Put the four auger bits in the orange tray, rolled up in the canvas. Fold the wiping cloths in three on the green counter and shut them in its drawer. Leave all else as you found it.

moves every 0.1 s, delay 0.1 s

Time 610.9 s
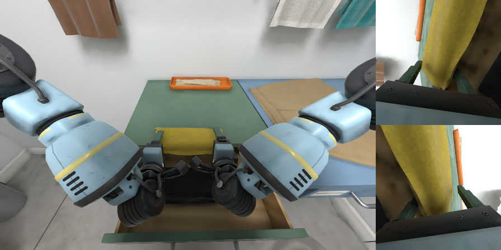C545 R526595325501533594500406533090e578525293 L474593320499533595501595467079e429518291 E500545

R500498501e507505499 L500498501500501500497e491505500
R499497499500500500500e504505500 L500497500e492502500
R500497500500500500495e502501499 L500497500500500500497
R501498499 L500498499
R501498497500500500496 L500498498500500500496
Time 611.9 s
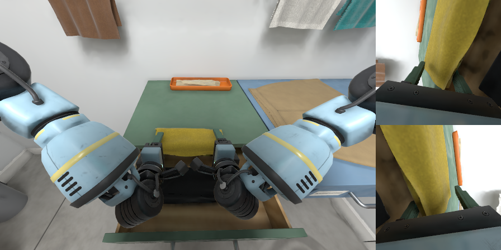C545 R526594323500533594499406533076e582527292 L474592319500533594500594467062e425520291 E500545

R500499495 L500500496
R500499495500500500493 L500500496500500500495
R500499494 L500499496
R500499494 L500499496
R500498495500500500493 L500499497500500500495
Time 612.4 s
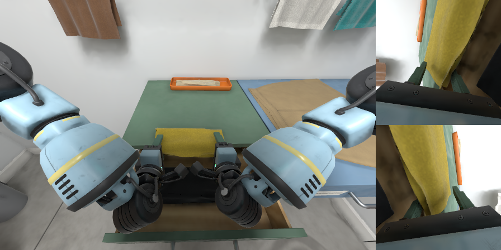C545 R526593320500533594499406533069e581528293 L475591316500533594500594467057e426520292 E500545

R500498495 L500499497
R500498495 L500498496
R500498495500500500494e495498500 L500498496500500500496
R500497495 L500498497
R500496495500500500494 L500497498500500500496
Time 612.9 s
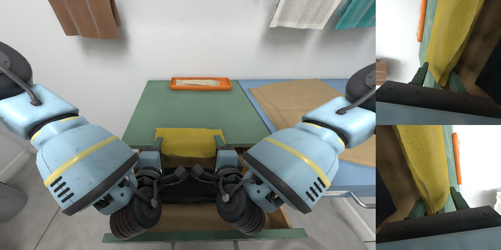C545 R526591317500533594499406533056e580526293 L475590314500533594500594467048e426519291 E500545

R500496496 L500497498
R501496496500500500494 L500497498500500500496
R500496497500501500500 L500497498
R500496498500502500494 L500497499500500500496
R500496498 L500498499
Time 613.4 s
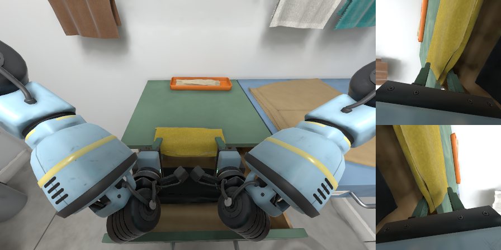C545 R526589315500533594500406533038e580526293 L475588313500533594500594467036e425519291 E500545

R500496498500501500494 L500498499500500500496
R500496499500502500500 L500498499e502496499
R500496499 L500498500
hold
R500499500 L500499500
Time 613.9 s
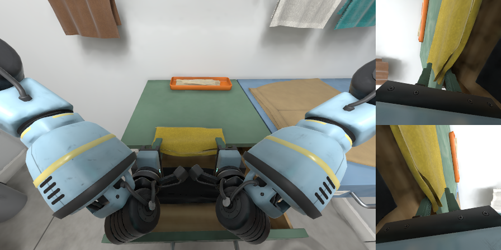C545 R526587314503533594501406533032e580525292 L475587313500533594500594467032e426517291 E500545

hold
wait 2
R500501500501500500491 L500501499501499500491
R500501499501500500482 L500501499501499500482
R500501499 L500501499
R500501499500500500494 L499502499500500500494
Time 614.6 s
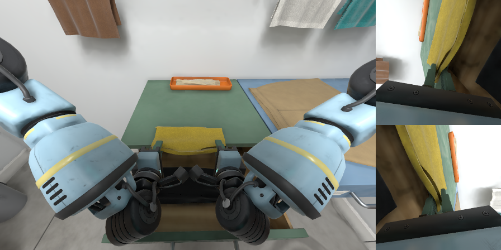C545 R526587314503532595501405532014e579526293 L475587313499532595501595468014e426518291 E500545

R500501499
R500502499500500500495 L500502500500500500495
hold
R500501500 L500501500
R500501500 L500501499
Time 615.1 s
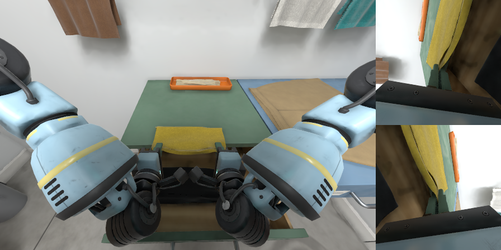C545 R526588314503532595501405532003e579526293 L474588312499532595501595468003e427518291 E500545

hold
hold
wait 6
R499494503496500500500 L500495501495500500500
R499489505492500500500 L500490502491500501500
R499487504490500500500e516479491 L500487501489500501500e474484491
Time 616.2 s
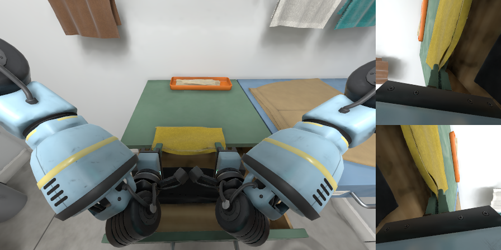C545 R526587314503534594501406534003e580525292 L474587312499534594501594466003e425517291 E500545

R499487503489500500500e515479490 L500486501489501500500e470493490
R499487503489500500500e515481490 L500486501490501499500e468499491
R500487502489500500500 L500487501490501500500e472501492
R501486501489500500500 L500486500489500500500
R501485500488500500500 L500485500488500500500
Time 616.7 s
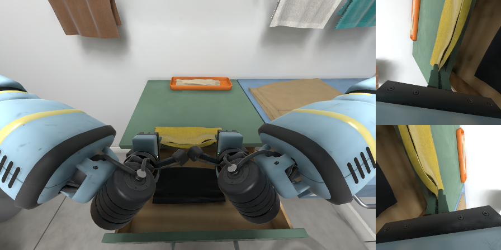C545 R525579316503554584501416554003e590514286 L475580313500554584500584446003e409513285 E500545

R500485499487500500500 L500484499488500500500e483492489
R500485499487500500500e514495491 L500484499488500500500e482501492
R500487499488501500500e514503495 L499487499487500500500e485501493
R500489499488500500500 L500489499488500500500e490501495
R501492497489500500500 L500491497489500500500e492503497
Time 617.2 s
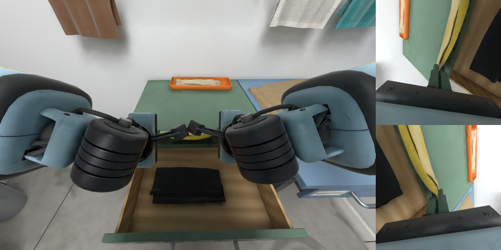C545 R525572316503570572502428570003e596511282 L474572313500570571500571430003e402511281 E500545

R501492495490500501500 L500493495490500500500e494505499
R500494493490500500500e504500498 L500494494491500500500
R500495493490500500500e503504500 L500495493491500500500
R500497492491500500500e503506501 L500496492490500500500
R500498493491500500500e503508502 L500498492491500500500
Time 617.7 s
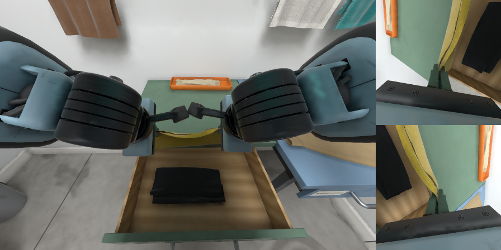C545 R525568312502583555503445583003e600511281 L475568309500583555500555417003e398511279 E500545

R501502494494500500500 L500501494494500500500
R501505495497500500500 L500505495497500501500
R500510495498500500500 L500510495498500500500
R499514495498500500500 L500514495498500500500
R499516496 L499516497498500500500
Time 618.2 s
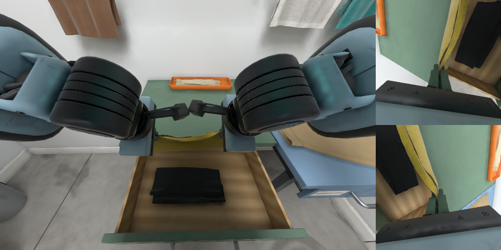C545 R525570309502588548503452587003e600514282 L475571306500588548500548412003e398513280 E500545

R500515498499500500500 L500516498
R500515499 L500515499499500500500
R500515500 L500515500
R500515501 L500515501
R500515502 L500515501
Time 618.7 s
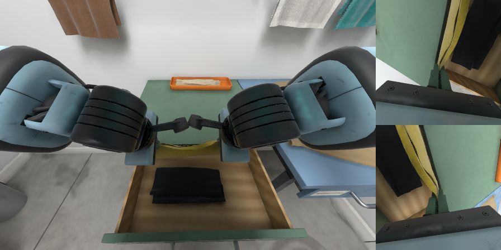C545 R525579308502588547503453588003e599519284 L475579305500589546500546411003e399517282 E500545

R500516502499500501500 L500516501
R500517503e498507502 L500517502
R500518504 L500518504
R500516504 L500517505e502507503
R500510502 L500511503
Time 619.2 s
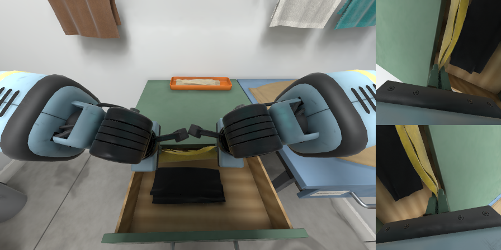C545 R525587310501588547503453588003e599522285 L474587307500589547500547411003e399522284 E500545

hold
hold
R500500500
hold
hold
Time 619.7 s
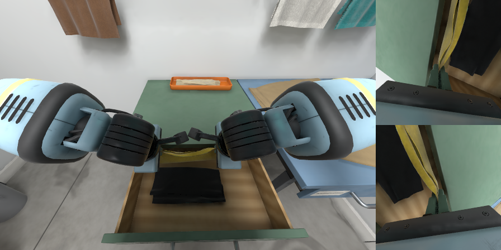C545 R525589310501588547503453588003e599524285 L474590307500589547500547411003e400523284 E500545

hold
hold
R499503496500501500500 L500503498500499500500
R499507493 L500506496
R499509491 L500508494500498500500
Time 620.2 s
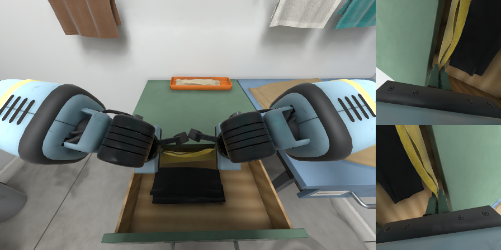C545 R525591309502588547504453588003e598525286 L474591306499588547501547412003e400523285 E500545

R500509491500501500500 L499509494
R500509491 L499509494500498500500
R500510492 L499510493
R500511492 L500511492
R500512491499500500500 L501512491499500500500
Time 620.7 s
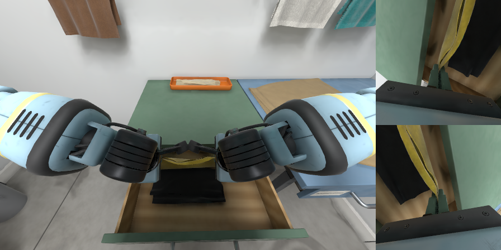C545 R525596304502588547504453588003e597528287 L474596303498588547503547412003e402526286 E500545

R500512490 L500512490498500500500
R500512490498500500500 L500512489
R500512489 L500512488499500499500
R500512489 L500512488498500500500
R499512488499500500500 L500511488
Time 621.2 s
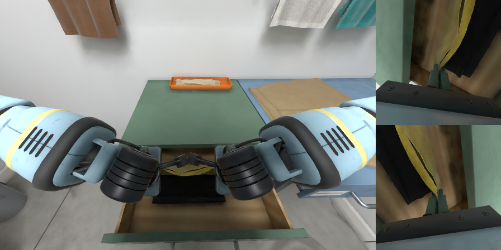C545 R525603299502589545504455589003e595532289 L474603297498589545503545411003e403531287 E500545

R500512488498501500500e494505503 L500511487499500500500e506505502
R500511489 L500511488
R500510489499500500500 L500511489
R500511490498500500500 L500510490
R500510492 L500510491499500500500
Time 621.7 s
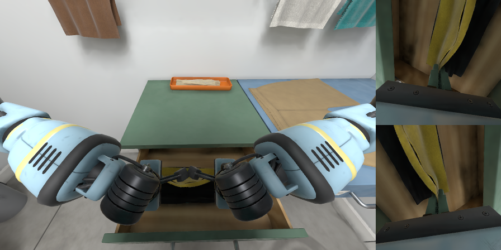C545 R525609293503590543505457590003e593536290 L474609291498590544503544410003e406535289 E500545

R500508494 L500509493
R500507495 L500508494
R500507496 L500507495
R500506497 L500506497
L500504498
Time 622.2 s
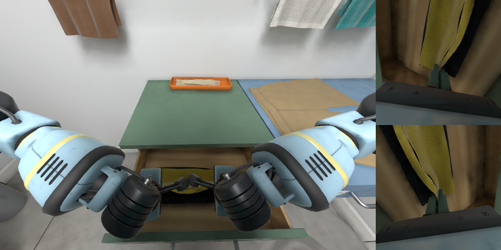C545 R525613290503590543505457590003e592540290 L474613288498590544503544410003e407539290 E500545

hold
R500500500 L500500500
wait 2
R500500500500500500510 L500500500500500500510
R500500500500500500513 L500500500500500500513
hold
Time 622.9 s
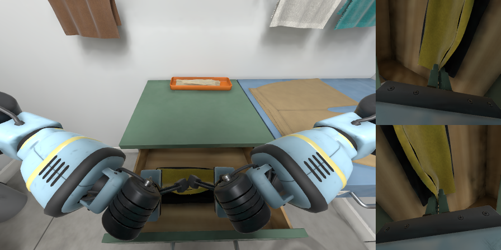C545 R525613290503590543505457590010e592540291 L474613288498590544503544410010e407539290 E500545

R500500500499499501508 L500500501500500500508
hold
R501499500 L500499500
R500497498 L500497498500499500500
R500494496499501500500 L500495496499498500500
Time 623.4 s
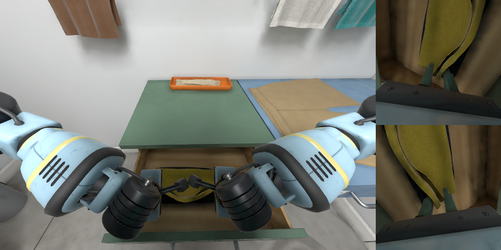C545 R525613290501591542504458591024e593540290 L474613288498590544503544410024e407539290 E500545

R500491494 L500492493498498500500
R501488493498501500504 L499488492498498500504
R501486493 L499485493
R501484495498501499500 L500484496499499500500e500487499
R500482499 L500482499497499500500e497485497
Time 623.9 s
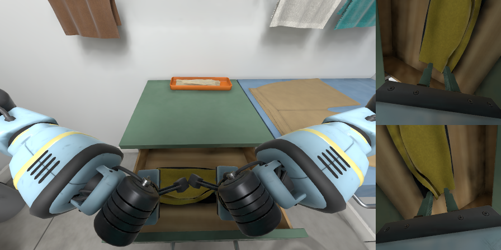C545 R525608287502592540506460592028e593537290 L474608285497591542506542409028e407536290 E500545

R500480503498500500500 L499479502497500500500e490483496
R501477506497500500500e508480494 L498477505497500499500e489482493
R502474508 L497474507497500500500
R502471511501498500500 L496471510499501500500
R502473512502497500500 L494473512502503500500
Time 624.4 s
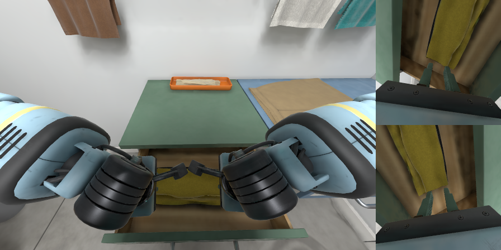C545 R526594289502593536506464593028e597526287 L473594287497593537507537407028e401525286 E500545

R502470516503497500500 L493470515504503500500
R502468518504497500503 L492468517504503500503
R503466520504497499500 L492465521504503500500
R503467520504497499500e507483490 L491466522504503501500
R502479514e504488493 L494479514
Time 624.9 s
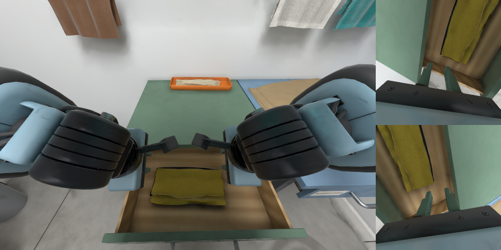C545 R527579298500591542501458591031e601519283 L470579295500591542502542409031e394519280 E500545

hold
hold
L500500500
hold
hold
R500500500
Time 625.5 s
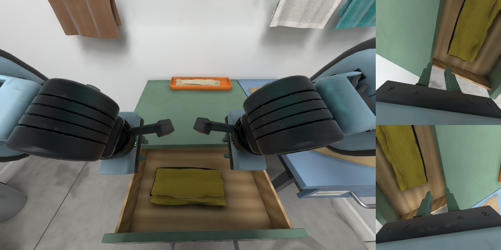C545 R527574301500590543499457590031e603516281 L468574298500590544501544410031e392516278 E500545

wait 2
B501501500
B502504500
B502508500
B503512500
B505517500
B507521500
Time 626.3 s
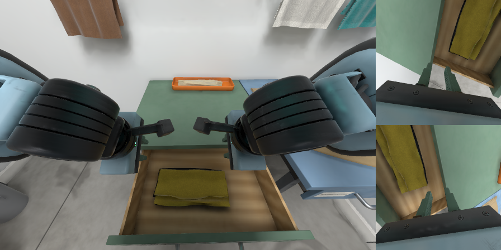C545 R527574301500590544500456590031e602516281 L468574298499590544501544410031e392516278 E500545

B508524499
B508527499
B509530500
B510532500
B510534500
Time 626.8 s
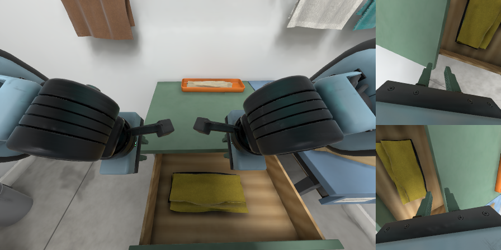C545 R527574301500590544500456590031e604516281 L468574298499590544501544410031e394516277 E500545

B511536499
B511538499
B512539500
B512538500
B512538499
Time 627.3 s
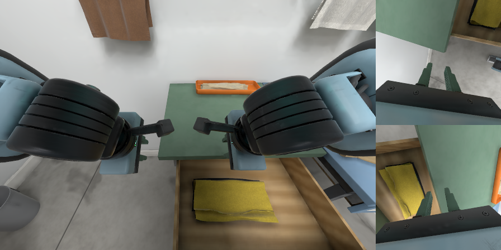C545 R527574301500590543499457590031e603516281 L468574298500590544501544410031e392516278 E500545

B511537499
B510536500
B510535500
B510533500
B510530500
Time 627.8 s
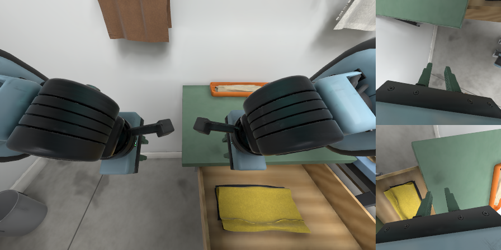C545 R527574301500590543499457590031e603516281 L468574298500590544501544410031e392516278 E500545

B509527499
B507524499
B506520500
B505516500
B504512500
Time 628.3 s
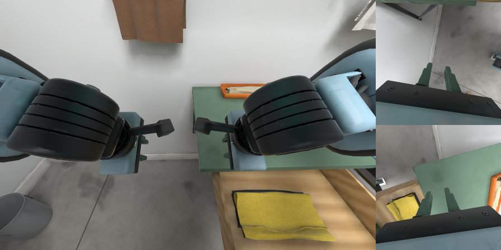C545 R527574301500590543500457590031e603516281 L468574298500590544501544410031e392516278 E500545

B502508500
hold
hold
hold
hold
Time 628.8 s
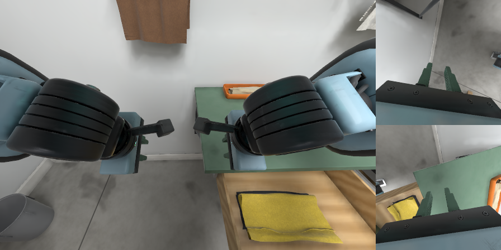C545 R527574301500590544500456590031e602516281 L468574298500590544501544410031e392516278 E500545

hold
hold
hold
R496493509505500500500 L497493509505500500500
R492486518510500500500 L494487517510500500500
R490484521513500500500 L493484521513500500500
